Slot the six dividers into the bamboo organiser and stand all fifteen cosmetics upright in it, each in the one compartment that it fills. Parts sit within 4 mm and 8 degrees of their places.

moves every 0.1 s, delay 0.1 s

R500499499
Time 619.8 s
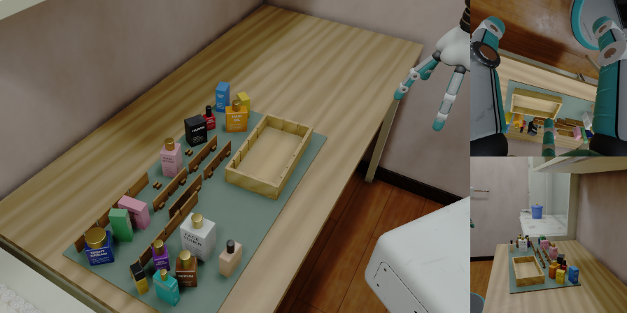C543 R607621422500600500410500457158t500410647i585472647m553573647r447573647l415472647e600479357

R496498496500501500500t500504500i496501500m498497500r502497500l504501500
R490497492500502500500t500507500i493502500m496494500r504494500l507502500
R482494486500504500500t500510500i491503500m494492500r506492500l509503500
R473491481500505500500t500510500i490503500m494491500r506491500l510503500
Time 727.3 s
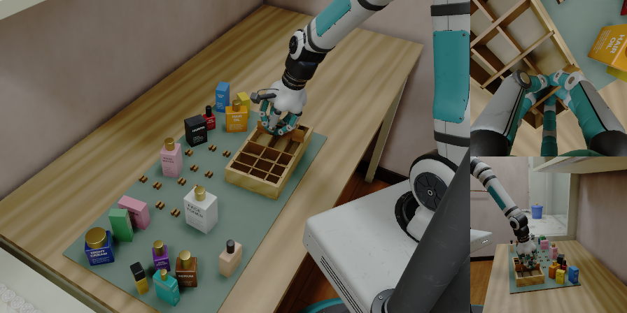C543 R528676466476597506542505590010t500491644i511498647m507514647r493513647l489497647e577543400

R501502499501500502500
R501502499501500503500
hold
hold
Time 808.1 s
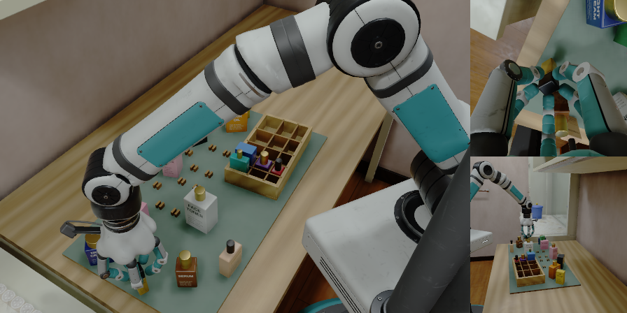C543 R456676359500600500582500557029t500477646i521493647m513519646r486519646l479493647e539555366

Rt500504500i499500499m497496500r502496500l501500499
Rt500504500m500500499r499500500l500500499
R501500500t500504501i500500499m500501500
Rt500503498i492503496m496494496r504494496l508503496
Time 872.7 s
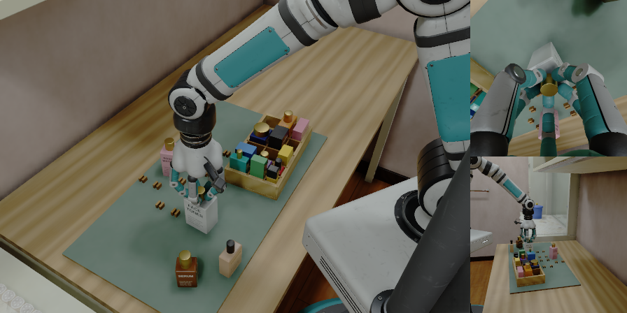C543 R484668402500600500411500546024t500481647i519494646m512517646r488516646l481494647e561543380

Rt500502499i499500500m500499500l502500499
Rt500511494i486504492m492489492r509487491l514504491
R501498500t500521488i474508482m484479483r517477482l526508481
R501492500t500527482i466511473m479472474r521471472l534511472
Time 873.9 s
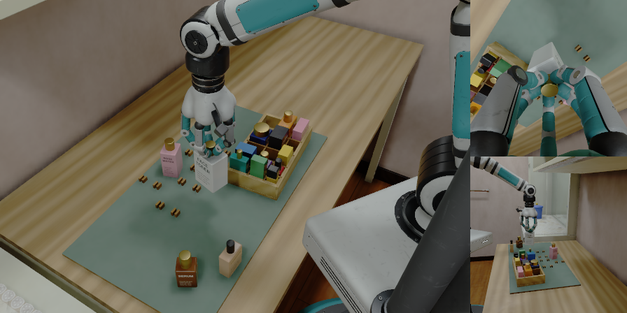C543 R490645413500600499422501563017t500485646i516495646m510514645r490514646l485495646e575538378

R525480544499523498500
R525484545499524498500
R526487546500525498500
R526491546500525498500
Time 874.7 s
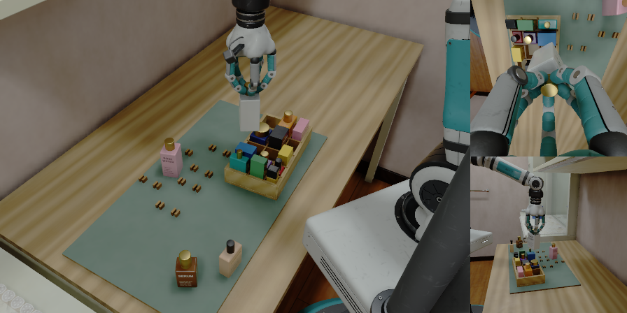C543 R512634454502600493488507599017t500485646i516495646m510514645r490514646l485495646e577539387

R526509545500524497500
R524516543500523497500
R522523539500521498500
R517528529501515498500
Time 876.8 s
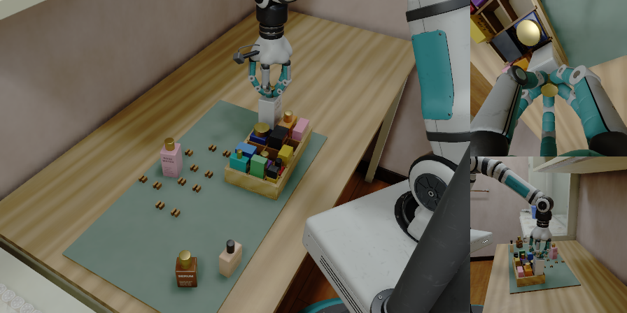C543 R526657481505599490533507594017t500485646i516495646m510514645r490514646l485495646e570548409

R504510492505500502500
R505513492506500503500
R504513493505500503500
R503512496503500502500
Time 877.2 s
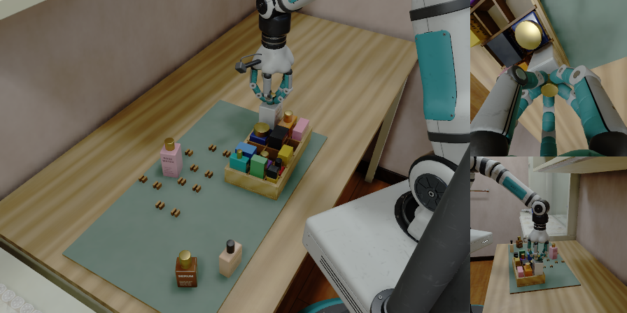C543 R527661479502600496533503594017t500485646i516495646m510514645r490514646l485496646e572547406

R501509498t500518489i475508483m485479483r516477482l525508483
R501505499501500500500t500506497i491503495m494492495r506492495l509503495
Rt500499500i500500501m500500501r500501500l499500500
R501499499i501500500m501500500
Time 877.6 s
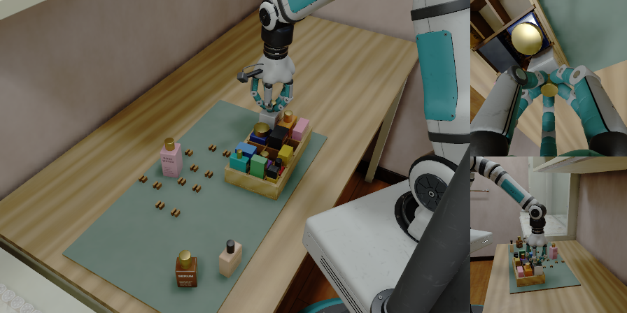C543 R527666478501600499533500594018t500484646i516495646m510515645r490514646l485495646e571547406

Rt500500499m500500499r500500499
Rt500500499i500500499m500500499r500500499l500500499
Rt500497499i502499499m501502499r499502499l498499499
Ri503499499m502502499
R502497500l498499500
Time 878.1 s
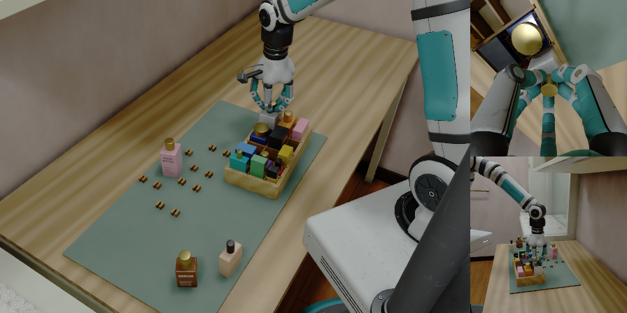C543 R527666478501600500533500594023t500482646i518494646m512517646r488516646l482495646e571547406

R502490500i501499500m501501500
R501482498t500497501i502499501m502502501r498502501l497499501
R498477493500499500500t500497501i502499501m501501501l497499501
R495477485500498500500t500497501
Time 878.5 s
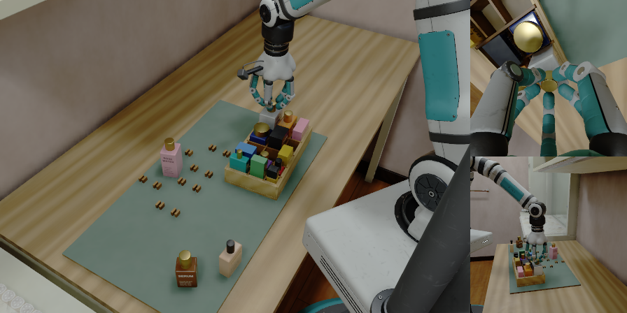C543 R527664478501600500533500594027t500480645i520494645m513518645r488518646l481494646e572546404

R489480472500497500500m500500501l498499500
R484484460500496501500
R481487451500495500500
R479490447499495500500
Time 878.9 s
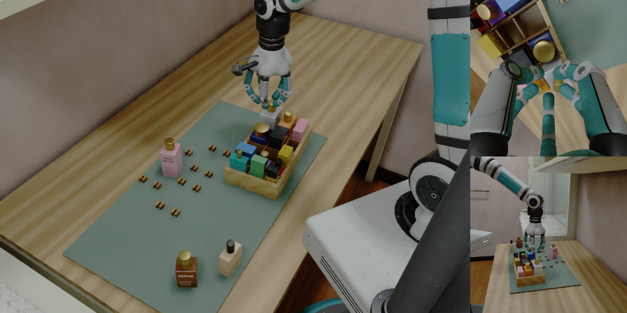C543 R522654467501600500529500596031t500477646i522493646m514519646r486519647l478493646e575542395

R478493445499494500500
R478496445499494501500
R478497445499494501500
R478499445499494500500
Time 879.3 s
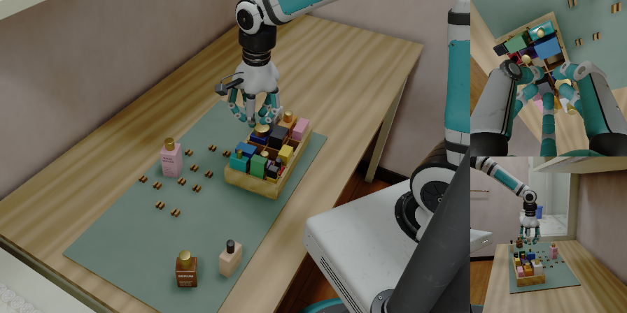C543 R512651444501600500521499598031t500477647i522493646m514519647r486519647l477493646e578538384

R478500445499494500500
R478501445499495501500
R477502445499495501500
R477503445499494501500
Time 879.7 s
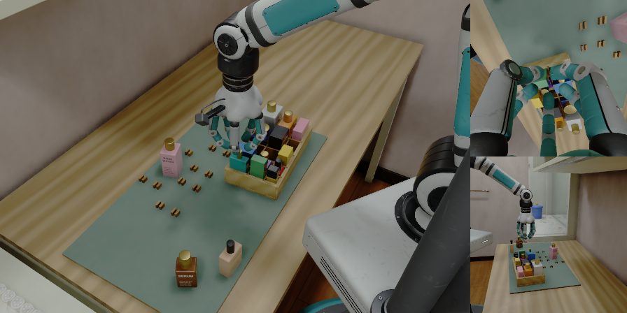C543 R504651423501600500514500599031t500477647i522493646m514519647r486519647l477493646e580537378

R477504445499494501500
R477506445499494501500
R477508445499494500500
R477509446499494500500
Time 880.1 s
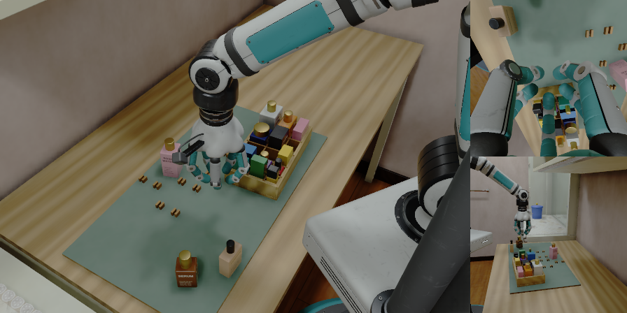C543 R492653397500600500504500600031t500477647i522493646m514519647r486519647l477493646e577538375

R478511447499494501500
R479514450499495501500
R482517457499496501500
R486518467499497501500
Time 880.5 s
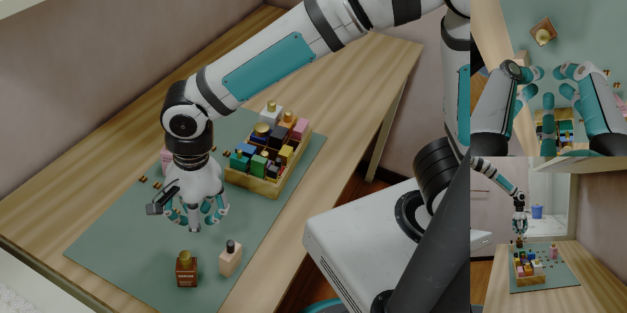C543 R483658374500600500496500600031t500477647i522493646m514519647r486519647l477493646e568540371

R492516481499498501500
R496513491
hold
R501501500500500500500
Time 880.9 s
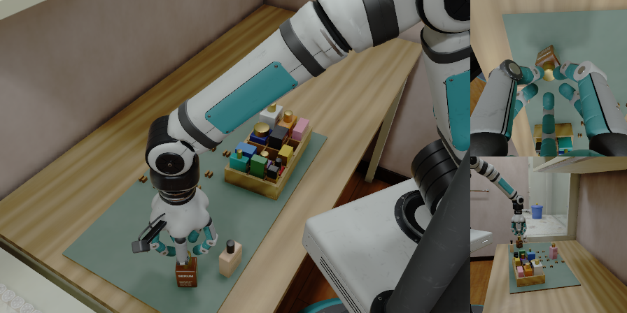C543 R479665365500600500493500600031t500477647i522493646m514519647r486519647l477493646e561542369

hold
R501500500
R500501500500501500500
R500502500500504500500
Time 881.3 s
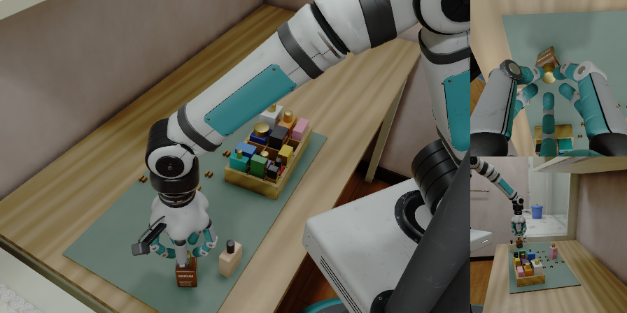C543 R479666364500600500493500600031t500477647i522493646m514519647r486519647l477493646e561542369

R501505500500507500500
R501511500500507500500
R501514500t500502500i499500500m498498500r501498500l502501500
R501513501500502500500t500505500i496501500m497496500r503496500l504501500
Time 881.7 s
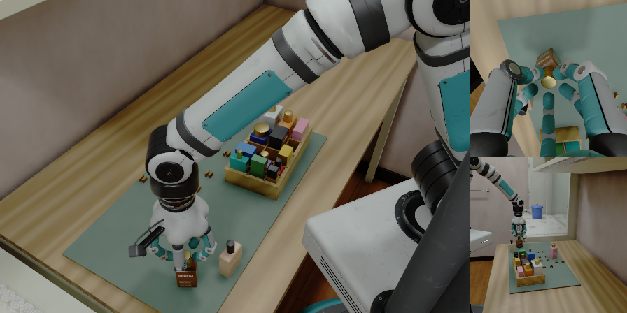C543 R478669364500600500500500600031t500477647i522493646m514519647r486519647l477493646e559543368

R501509501
Rt500505500i496501500m497496500r503496500l504501500
Rt500505500i496502500m497496500r503496500l504502500
R501499500t500500499i496502500m497496500r503496500l504502500
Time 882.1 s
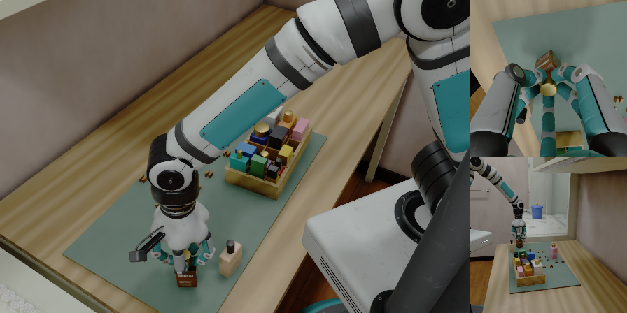C543 R478673365500600500502500600022t500481647i518494646m511515647r489515647l481494646e556544368

Rt500499499i496502500m500500499r500499499l505502500
Rt500508496i491503495m494491494r507491494l509503495
Rt500519491i479507486m486480485r514481485l522507486
Rt500526484i468510474m479471474r521471474l532510474
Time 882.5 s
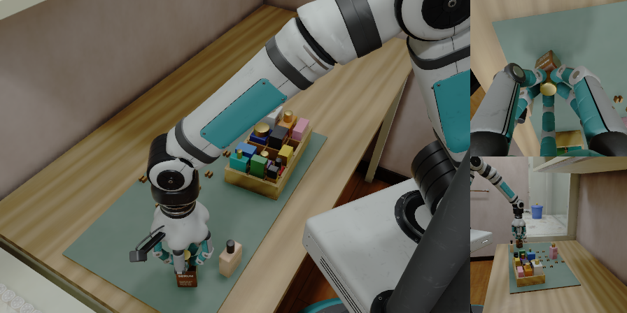C543 R478673365500600500502500600020t500481646i517495647m511515647r489515647l483494647e556544368

Rt500526483i467510473m478471472r521470472l533510473
R501493500t500525483i468510474
R501485500m479472473l532510474
R503474504500498500500
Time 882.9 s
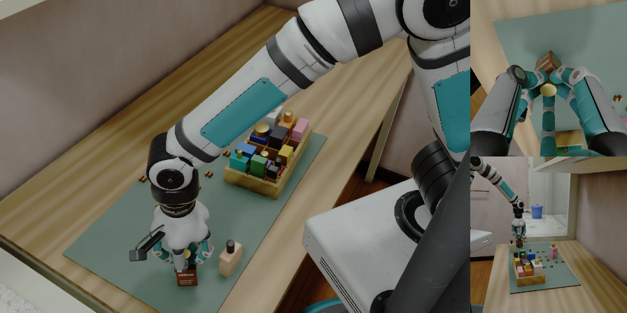C543 R478672365500600500502500600017t500484646i515495646m510513646r491513646l484495646e557544368

R506466510500496500500
R512463521500492500500
R518465532500488499500
R522470539500484498500
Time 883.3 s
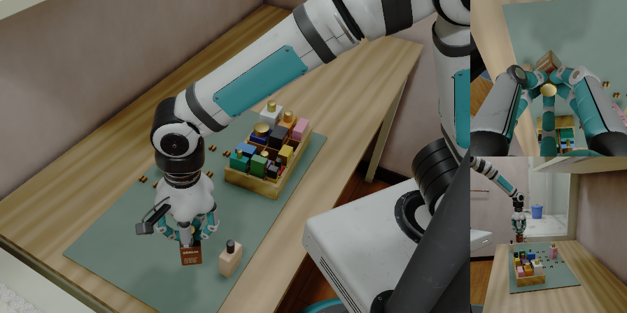C543 R482658371500600500493500600017t500484646i515495646m510513646r491514646l484495646e566540370

R523475543501483497500
R524479546501482497500
R526482547500481497500
R527484547500481497500i469511475l532509475
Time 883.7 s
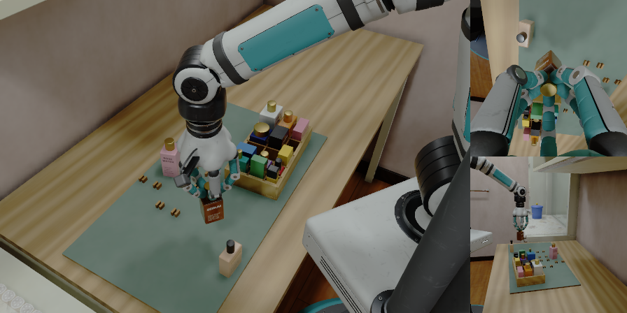C543 R492648389503600501468500595017t500484646i515495646m510513646r491514646l484495646e577537373

R527487548501481497500
R526490549501481498500
R527491549500481497500
R527494549500480497500
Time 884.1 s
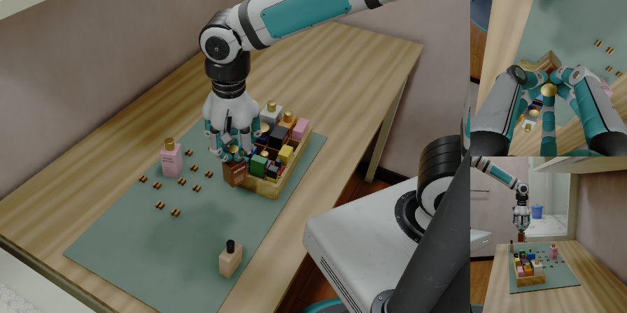C543 R503643410506600501443502582017t500484646i515495646m510513646r491514646l484495646e584536374

R527497549500480497500
R527500549500480497500
R527504549500481497500
R525511546500482497500
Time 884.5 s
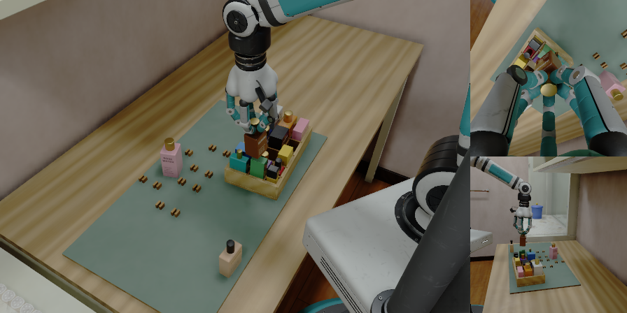C543 R514642430509600502422506562017t500484646i515495646m510513646r491514646l484495646e585536376

R523518541500484497500
R516525529500488498500t500526483m478472473l531509476
R509531516500493499500
R504529506
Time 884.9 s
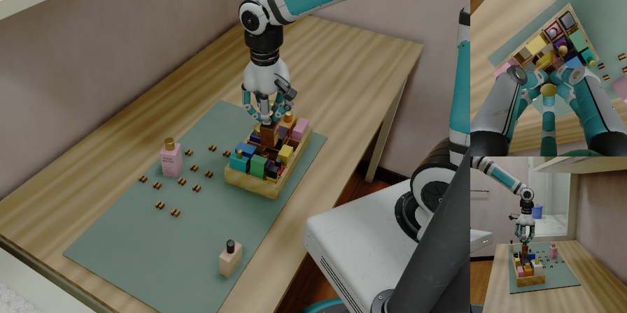C543 R522650445511599503411509545016t500484646i515495646m510513646r491514646l484495646e581538382

R502521502
R502511500
hold
hold
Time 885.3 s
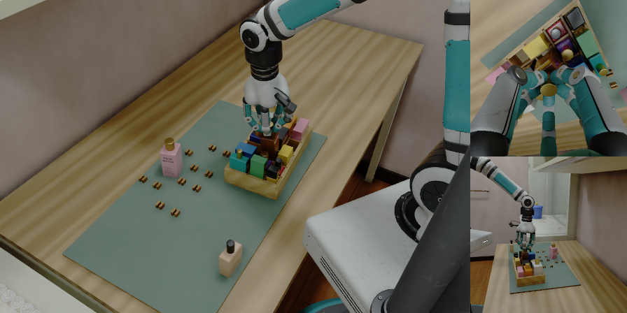C543 R523658446512599503411509544016t500484646i515495646m510513646r490514646l484495646e577539386

hold
R502500500501503500500t500526482i470511476
R503501500501505500500
R503502500501504500500
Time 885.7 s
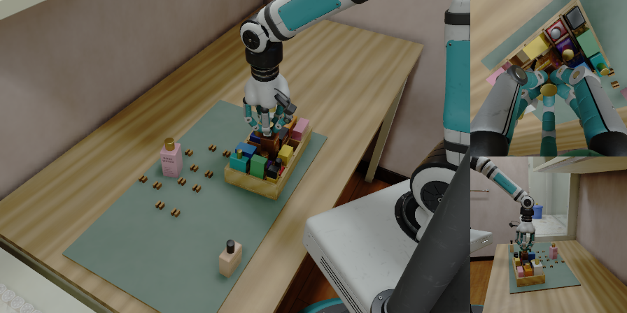C543 R523659446512599504412509546016t500484646i515495646m510513646r490514646l484495646e577539386

R502502500
R502502499
R501502499
R497502498
